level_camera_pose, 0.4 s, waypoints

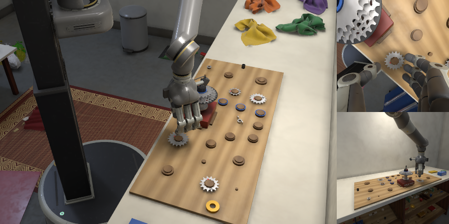R 39 824 955, 0 100 0, 40 0 -91, 58, tips 0 -43 176, 30 38 178, 0 38 178, -30 39 178. Base. Camera 924, 0 64 77, 100 1 0
R510706489500600500540500409058t500500500i500500500m500500500r500500500 B500500500

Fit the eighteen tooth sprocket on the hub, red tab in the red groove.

R508716485500600500539500408057t500501500i500501500m500501500r500501500
